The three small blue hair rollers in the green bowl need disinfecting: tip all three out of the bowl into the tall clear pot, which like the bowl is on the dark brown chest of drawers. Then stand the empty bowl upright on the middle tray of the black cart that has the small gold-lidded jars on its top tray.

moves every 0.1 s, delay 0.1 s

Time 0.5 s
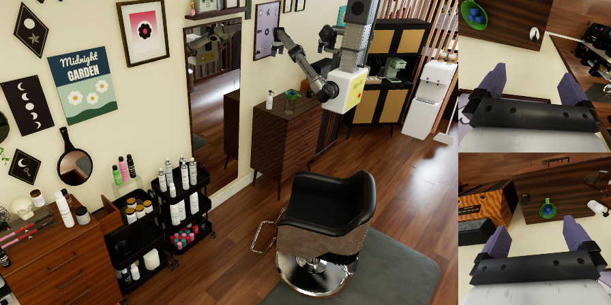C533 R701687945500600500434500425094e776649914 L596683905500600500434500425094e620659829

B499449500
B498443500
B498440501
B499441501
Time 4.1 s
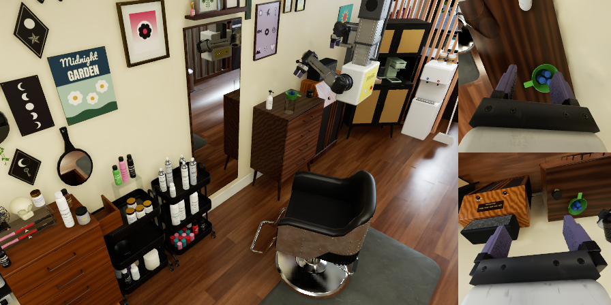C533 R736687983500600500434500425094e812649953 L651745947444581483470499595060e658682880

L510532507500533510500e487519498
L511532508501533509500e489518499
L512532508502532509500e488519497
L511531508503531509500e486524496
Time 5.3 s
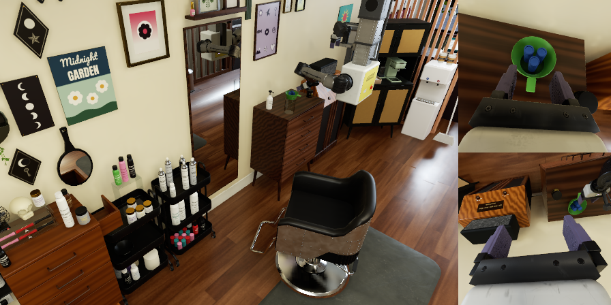C533 R736686983500600500434500425094e812649953 L662775954441559555568500573060e645704876

hold
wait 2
L499499500
hold
L499500500
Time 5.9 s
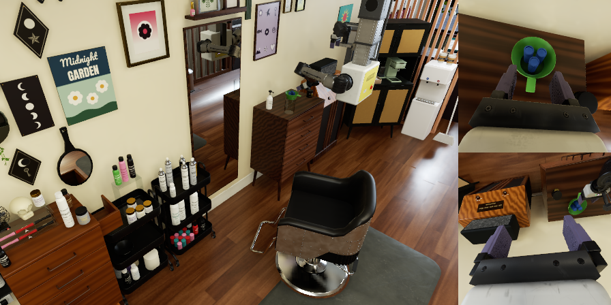C533 R736686983500600500434500425094e812649953 L662775954441559555568500573060e645704876

hold
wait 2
L500503500499500498484
L501507500497500497500
L502513499495501494500
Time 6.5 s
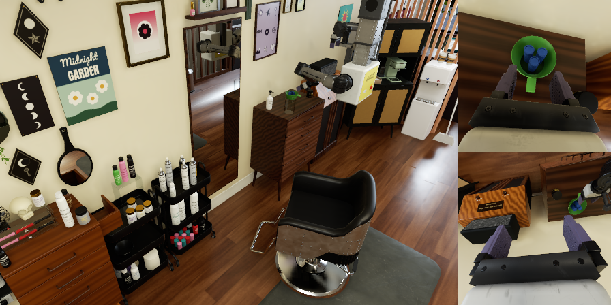C533 R736686983500600500434500425094e812649953 L662776954442561554568500573060e645704876

L503519498492501492500
L503524497490500490500
L504526498490500489500
L503527498491500490500
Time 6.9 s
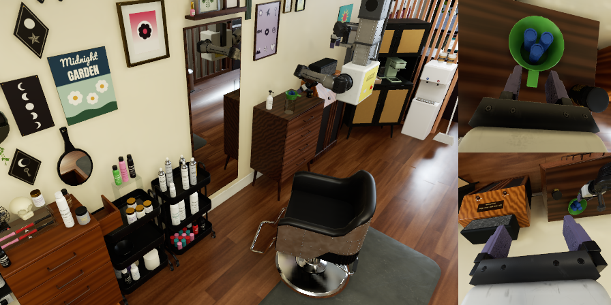C533 R736686983500600500434500425094e812649953 L663784954451574546568500573044e644709876

L501525499493500492500
L500522500495500495500
L500518501497500497460
L500512501499500499460
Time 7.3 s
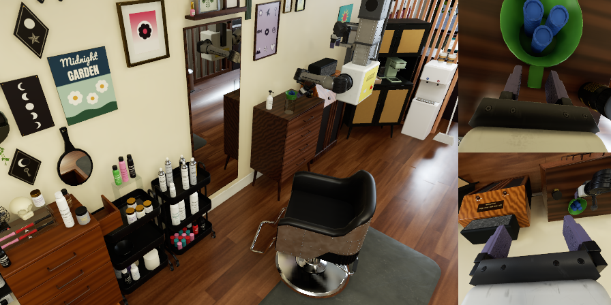C533 R736686983500600500434500425094e812649953 L664795954459583539568500573044e644716875

L499507500500500500460
L499503500
L500501500500500500460
L500500500500500500467
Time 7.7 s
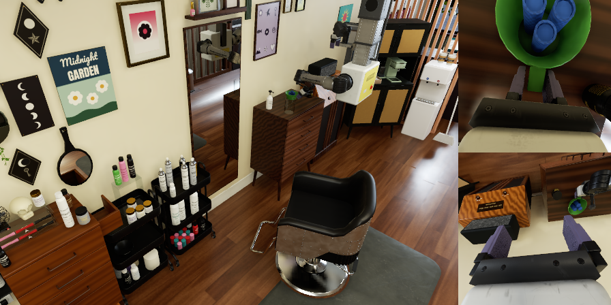C533 R736686983500600500434500425094e812649953 L663798954459583538568500573028e645719876

hold
L500500500
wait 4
L501500500
hold
hold
hold
L500497500
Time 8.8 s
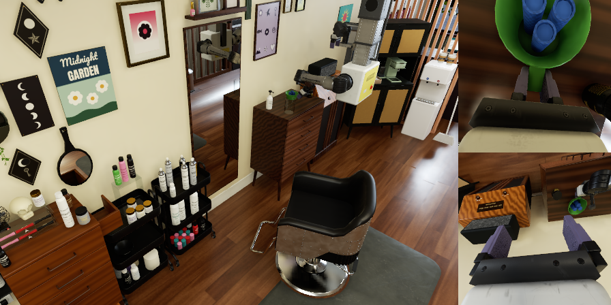C533 R736686983500600500434500425094e812649953 L664798954459583538568500573023e645719876

L500492499
L499485498
L497479496501499500500e494481498
L496473491501496500500e490477494
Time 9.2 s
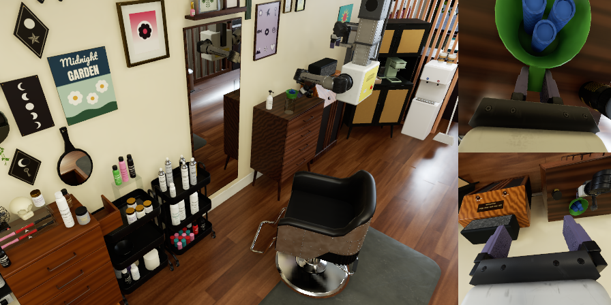C533 R736686983500600500434500425094e812649953 L664793953459583538568500573023e644716875

Re499500500 L494467484500495500500e487476491
L492465477500493500500e484472487
L489464472500491500500e483471484
L488466468501490500500e481476481
